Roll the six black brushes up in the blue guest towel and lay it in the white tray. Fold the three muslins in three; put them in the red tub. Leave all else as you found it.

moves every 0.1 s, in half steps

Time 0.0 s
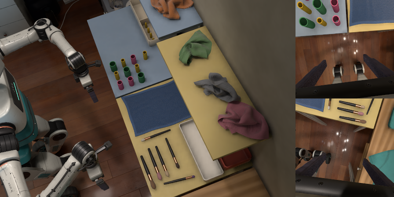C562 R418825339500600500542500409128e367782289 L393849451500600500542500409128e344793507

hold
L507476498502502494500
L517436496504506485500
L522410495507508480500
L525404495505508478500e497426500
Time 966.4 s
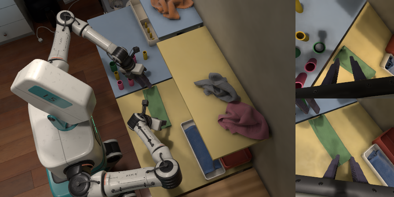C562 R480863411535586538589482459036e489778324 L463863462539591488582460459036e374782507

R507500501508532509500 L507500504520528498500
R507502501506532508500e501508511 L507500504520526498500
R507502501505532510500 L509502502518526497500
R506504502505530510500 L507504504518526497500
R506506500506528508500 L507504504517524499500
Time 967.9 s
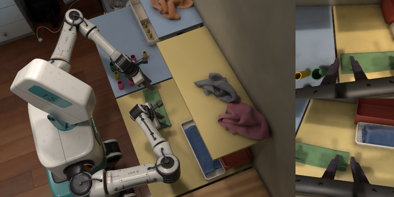C562 R484867412538590522536507407039e489787331 L468867465542590504535488407039e385778505

R504504501502514504500 L504504501508512499500
hold
hold
hold
R500508500 L502508501
R501516498 L502516501
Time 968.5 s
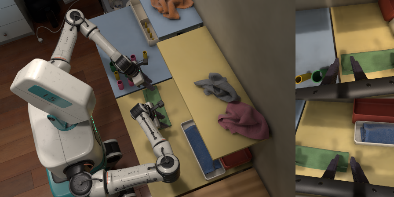C562 R485868412538590520531508405039e489789332 L469868465543590505531491405039e386779505

R502522501 L501522498
R502524501 L501524498
R502526501 L503526500
R502526501 L503526500
R502522501 L503522500e506518500
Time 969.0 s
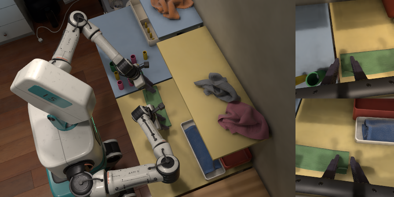C562 R485875412538590520531508405039e489793332 L470874465543590505531491405039e389781505

R502518501 L503516500e503520500
L502508501e500514500
R500502500
L500502500
hold
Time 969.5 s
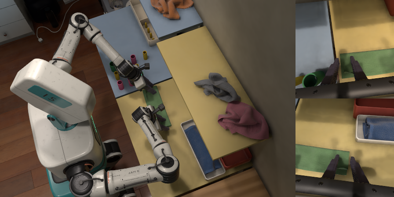C562 R485877412538590520531508405039e488794333 L470877465543590505531491405039e389784505

hold
R500504500
R500504500500500500496 L500502500500500500497
L501502498
R500506503502500501492 L503502497500500500492
R499506504 L502504494
R497504510502500501493 L501504496500500500495
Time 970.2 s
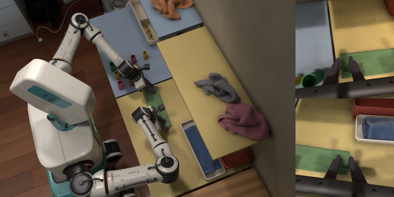C562 R486877412538590520531508405032e488794333 L470877464543590506531491405031e390785505

L503504497
R498504509502500501495 L503502497500500500495
L502502494
R499506504502500501495 L502502494500500500496
R499506504 L501504496
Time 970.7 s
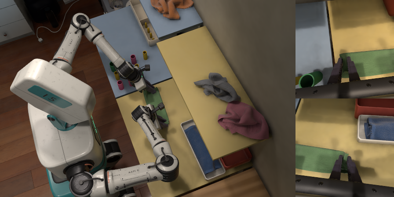C562 R485877414538590520531508405017e488794334 L471877463543590506531491405017e391785505

R497506503500500500496e498498509 L501504496499500502495
R499506504
R497506503499500502496 L500504497500500500497
R497506503 L501504496
R497508503500500500496 L501504496500500500496
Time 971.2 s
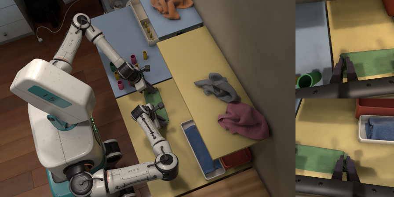C562 R485877415538590521531509405010e488794335 L471877462543590506531491405011e392785504

R499508504 L501504496
R497508503499500502495 L501506496499500502495
R497508503499500502495 L501506496499500502495
R499508504
hold
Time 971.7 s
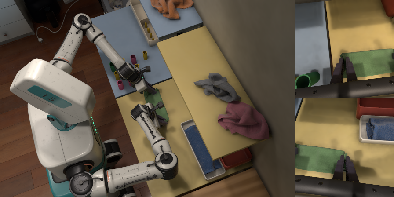C562 R484877416538590521531509405007e488794336 L471877461543590505531491406009e392785504

hold
hold
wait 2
R498494499 L500490500500500500500
R498480499500500500500 L500476500
R503466500500500497500 L501466498501500498500
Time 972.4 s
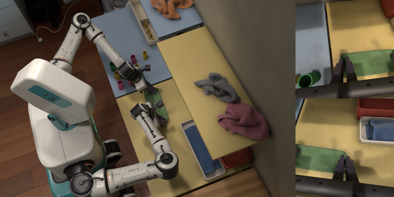C562 R484874416538590521531509405007e488793336 L471873461543590505531491406009e392784504

R504462498501500496500 L503462497501500496500
R505464497501500496500 L504462498502500494500
R508464494502500494500e502472494 L508464496502500494500
R515464489502502491500 L513464490502498491500
R521464484503502490500 L521464484502498488500
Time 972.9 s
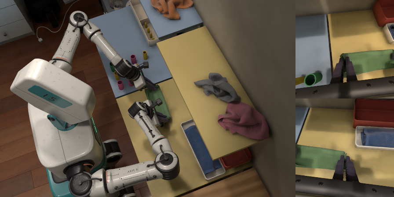C562 R487864414544587522531509405007e489787334 L474863459549587507531490406009e390781505

R531464479506500487500 L531464476503498487500
R540464471507500485500 L537464471503498484500e534488487
R548468465507500485500 L544466467503498481500
R548472465507500485500 L545472465501498483500
R531484479505500491500 L529484478501498490500
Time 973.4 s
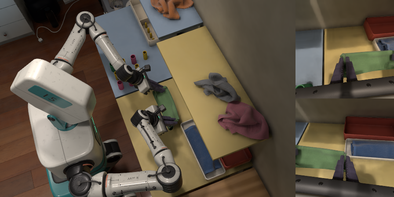C562 R498855406555579528532511406007e490783322 L484855451561579510532488406009e399779501

hold
hold
hold
hold
hold
hold
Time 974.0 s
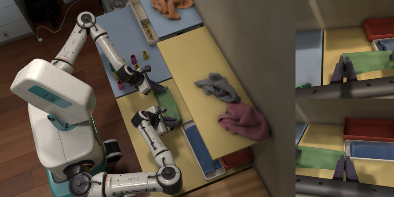C562 R499855406555579528532511406007e490782320 L485854451561578510532488406009e400779501

R513496490501500496500 L511496493501498496500
R527492481502500491500e501492474 L524492487504498493500
R534488476503500490500e499490470 L532488480505498491500
R538486474505502491500e499494465 L535488480503498490500
R543488471505502491500e498496456 L539488478503498490500
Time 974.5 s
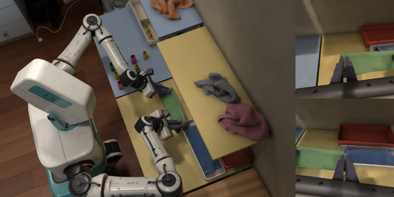C562 R507852401561573530532512406007e490781314 L492852447566573514533488406009e407780498

R546488468502500491500 L543488474502498491500
R548490468502500491500 L547490472502498491500
R554492467504500493500 L552492470502498491500
R558498465504500493500 L554496467502498491500
R562500464502500494500e490500450 L558498465501498493500
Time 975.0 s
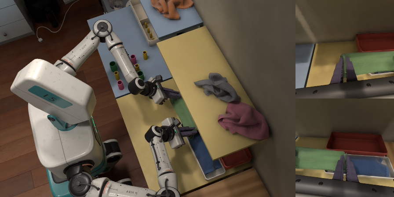C562 R520850393566568532534512407007e489781301 L504850439571568516534487407009e419781490

R562500464502502494500e489498457 L561498465501500493500
R565498463504502495500e488500458 L562500464500500494500
R565500463504500495500e487504457 L562502464500500494500
R565500463503500497500 L562498464500500494500
R565500466 L561500468501498496500
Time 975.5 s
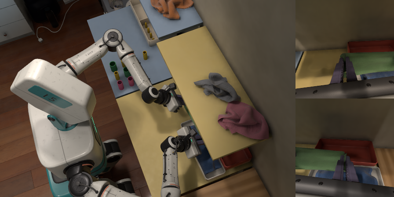C562 R539850382568565534534513407007e485782289 L523850429575564517534486407009e431784478

R564498471501500498500 L561500471
R560502472 L559500474
R558504475 L556502477
R555508481499500502500e500494500 L554508480499500502500
R554512483497500503500e504488511 L550512482497500503500
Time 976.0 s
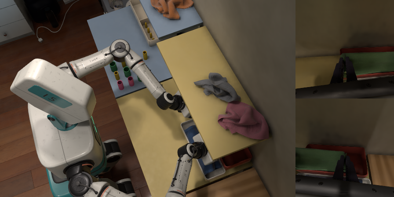C562 R555851376568565534534514407007e484782286 L539851422574565518535486407009e440786465

R549514486499498504500e505492515 L546514486498502506500
R543516489498498506500e505496515 L540516490498502506500
R539514491498498506500 L536516491498500506500
R532510493499500504500 L531514492
R520506496 L518506494499500502500
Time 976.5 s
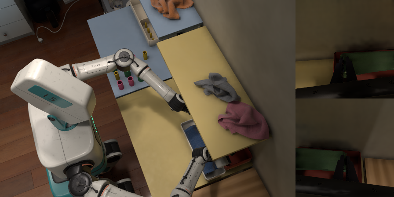C562 R566855373564568534535514407007e486780290 L549855419571569516535486407009e444790454

R507502498
hold
hold
hold
hold
R501506498497500503500 L502506501500500503500
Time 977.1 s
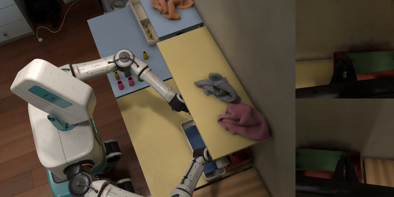C562 R566855373564569534535514407007e486781291 L549855419571569516535485407009e444790454

R501512498 L503512500
R501516498497498503500 L503516497499500504500
R501520496498498506500 L500518497499502507500
R501520496496500507500 L500520497499502507500
R503522497496500507500 L501524498499500507500
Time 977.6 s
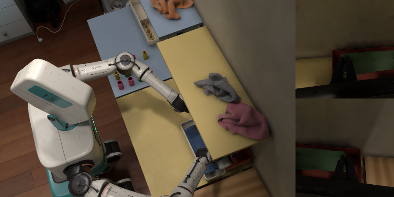C562 R567860372560573533535513407007e487781293 L550860419567573515535487407009e445792451

R503526497495500506500 L501526498498500509500
R503528497494498508500 L501526498498502509500
R501528496495498509500 L501526498498502509500
R501526498495500509500 L500526500498500509500
R503524497496500507500e507504522 L500526500499500510500
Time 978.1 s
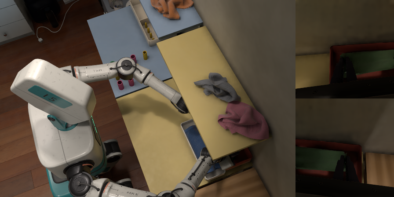C562 R567867372555578530535512407007e488783297 L550866418561578513535487407009e446796447

R501524498496500507500 L502524501499502510500
R501522498495498506500 L500520503499502507500
R501520498495498506500 L499520502499500507500
R501516498496500507500 L499516502499500507500
R500512497 L499514502500500506500
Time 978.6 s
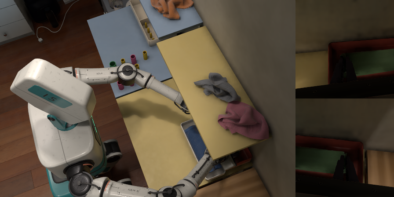C562 R568873371549583528535511407007e489785302 L550872418555583511535489407009e446799442

R500508497497500503500 L499508502500500503500
hold
hold
hold
R501500498498500499517 L499500504502500501515
R504502495497500497520 L499502507504500501518
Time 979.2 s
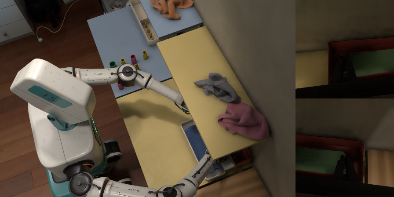C562 R567874371548583527535510407007e489786303 L550873419554583511535489407009e446800441

R504502493494500498500 L498502509506500502500
R503502490494500498500 L498502506
R502500494496500499500 L499500504504500501500
R502498494496500499500 L496498507504500501500
R503490497498500496500 L497490503504500498500
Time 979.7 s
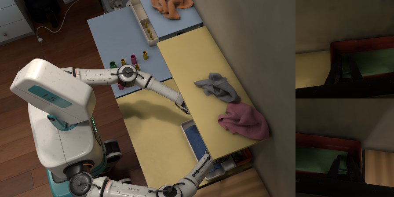C562 R569874369549584523535505407027e489785303 L549873421553584514535494407027e447799440

R501482498502500494500 L500484503504500495500
R500476500502502494500 L500476500502500494500
R500472500502502491500 L502470501502498491500
R500468500503500490500e495494478 L502468501503498490500
R498466499505500491500e492498469 L498468499503500490500
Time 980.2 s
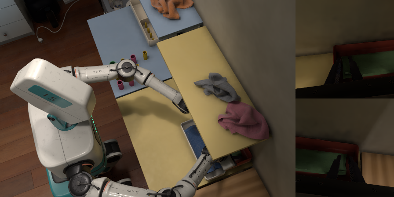C562 R569867369555579525535505406027e488782299 L549867421558579517536494407027e446795445

R498464499506500490500e494494474 L498464499503500490500
R498464499506500490500 L497464500502500488503
R498468499506502490500 L497468500501500490500
R497472500506502492503 L497472500501500490500
R498476499505500494500 L498474499499498492500
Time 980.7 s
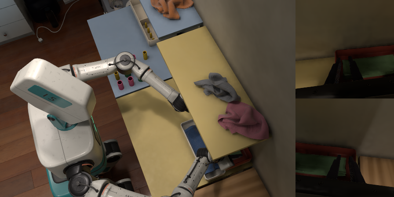C562 R568859369562573528535507406027e486781292 L549858421565573519535493407027e445790451

R498480499505500494500 L497480497498498493500
R498488499
L500498500501500498500
hold
hold
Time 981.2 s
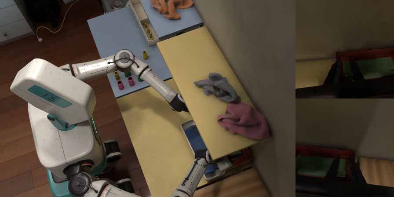C562 R568855368564570530535508407030e485781290 L548855421568570519536491407030e445789452

hold
hold
R484500497 L484498494
R468500491497500497500 L467498490502500501500
R461498488 L455498488504500501500
R457498489497500497500e490494478 L451500487506500502500
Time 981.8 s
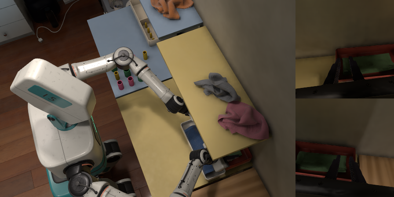C562 R562855367565570529535507407030e484781286 L542855419568570520535492407030e444787455

R454500490494500498500 L445498487506500502500
R451500490 L441496489506500502500
R448498493497500497500 L437498491
R446498493497500497500 L433498493503500503503
R443498496496500499500 L430496496505500504500
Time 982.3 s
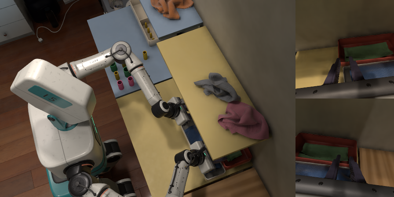C562 R548855364567569527535502406030e481781280 L526854416567570523535497406030e442783461

R440498496496500499500e493496489 L428496499
R439498498e493494489 L428496502503498503500
R438496499497500500503 L427494506502498504500
R432496503497500503500 L423494511499500507500
R428494507499500504500 L421496519497500510500
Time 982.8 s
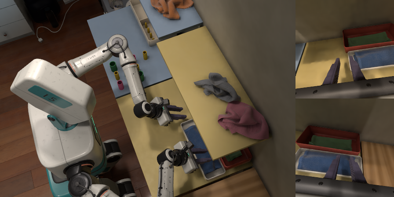C562 R531853364567570525535500406033e479780277 L505852417565572524535500406033e438779468

R422490512498500509500e504490508 L421496525496500515500
R416486515495500512500e509478521 L420496529493498518500
R418480519493500515500e514472530 L423494532493498518500
R424478522493500518500e514472533 L425494533493500518500
R435474527494500516500e514468536 L430496530494500519500
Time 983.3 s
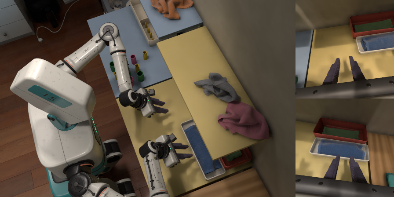C562 R509849368559578522535500406033e482775282 L484851425554582520535499406033e428775481

R448470530494500513500 L434496528494500519503
R460458529494500513500 L441494529493500518500
R465446528497500513503 L444496529493500518500
R470434529497500513500 L448496527496500517500
R471426528495500512500e494448529 L452496525496500517500
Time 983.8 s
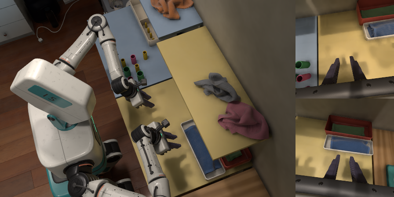C562 R498836376549585518535500406034e483765292 L467849432540590515535499406036e415773492

R474418528495500512500 L459496523496500515500e462490523
R476414525497500510500 L465496520495500512500
R482414521498500509500 L480498512
R484418518498500506500
R490420518
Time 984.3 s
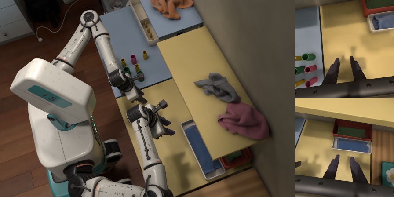C562 R492813382542590515535500406036e480753298 L460849436533594512535499406036e408772496

R494422516
R497422516501500498500e481464513
R500422516501500496500e478462513
R503422515502500494500
R504424514504500493500
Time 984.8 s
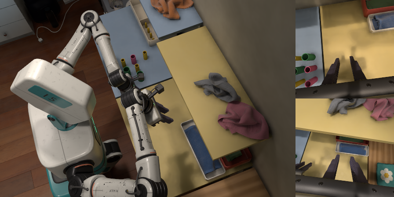C562 R491791386544589516535500406036e475743303 L460849436533594512535499406036e408772496

R507428514502500491500
R509432511502500491500
R511438509502500491500
R512444508504500493500
R516448509505500491500e485480505
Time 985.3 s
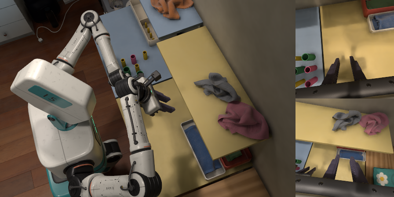C562 R493773389550585518535500406036e472738306 L460849436533594512535499406036e408772496

R521454510503500490500
R528460511502500491500
R534464513504500493500 L500500500
R538468514505500491500
R538470514503500490500
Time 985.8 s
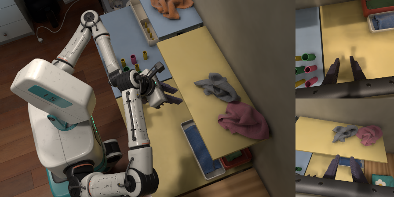C562 R501762392556580521535500406036e470735308 L460849436533594512535499406036e408772496

R536474513502500491500
R535478511504500493500
R522488505
hold
R499500502498500499500
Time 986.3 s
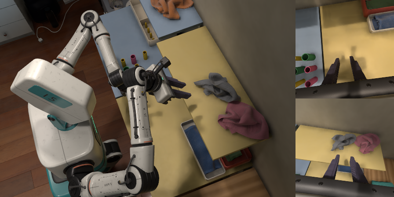C562 R508758395560577523535500406036e470735310 L460849436533594512535499406036e408772496

hold
hold
R502502510500504503500
R503506524499508504500
R506510534499510504500
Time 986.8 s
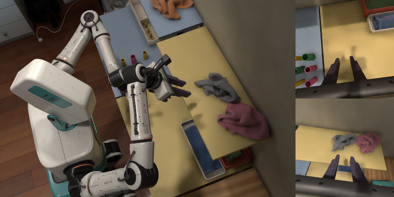C562 R508758396560577521533500406036e470734314 L460848436533594512535500406036e408772496

R506514536499510504497
R506516536498510506500e493494552
R506520539499512507496e490496555
R508522541499512507500
R509528536499510507500
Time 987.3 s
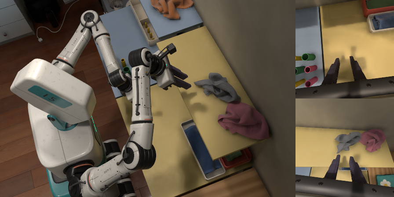C562 R510763408556582512522500402032e468734329 L460849436533594512535500406036e408772496

R510532532499510507500
R511534530499510507500
R509534526499508507500
R509534521498508506500
R509532518499506504500
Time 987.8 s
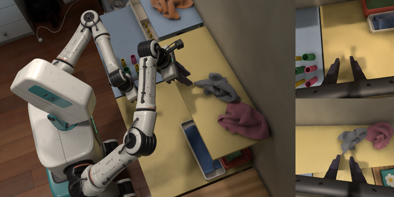C562 R512772415551586506513499401032e468738340 L460849436533594512535500406036e408772496

R507528514500504503500
R505514507
R502504501
hold
hold
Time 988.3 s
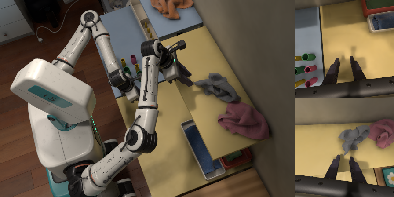C562 R513776417550586505511499401032e469740342 L460848436533594512535499406036e408772496

R504506501
R510516501
R514524502
R517526501
R517528501
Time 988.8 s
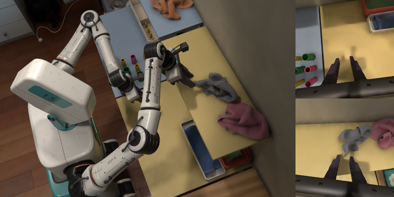C562 R516780417550586505512499401032e471742342 L460849436533594512535499406036e408772496

R517526501
R516524500e505506497
R513520500
hold
hold
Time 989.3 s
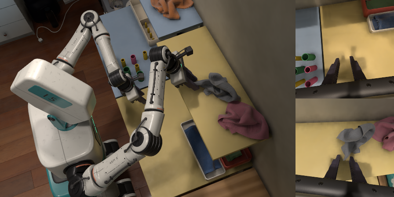C562 R520786418550586505512499401032e473744342 L460849436533594512535499406036e408772496

R500500500
hold
R500500500500500500468
hold
hold
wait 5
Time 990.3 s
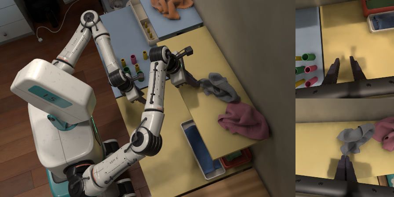C562 R520786418550586505512499401002e473744342 L460849436533594512535499406036e408772496

R499488502
R496474502
R494468500500498500500
R494468500
R492466501502498501500
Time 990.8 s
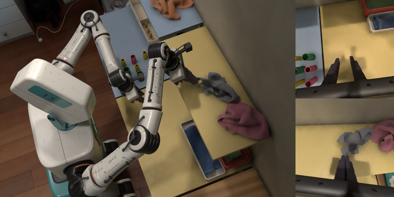C562 R519780418550586506513499401002e471743343 L460849436533594512535499406036e408772496

R489462501500496500500
R487462500500494500500
R484466497500494500500
R481468497500494500500
R478470495500492500500
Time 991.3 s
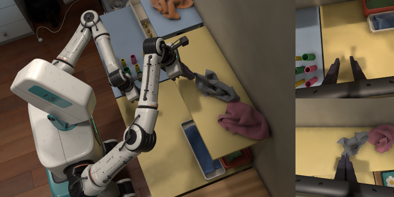C562 R515770418549586509517500402002e468739343 L460849436533594512535499406036e408772496

R472472492499490502500
R465472489499488502500e491478477
R458472488500484503500
R450474484500482503500
R447480482499482504500
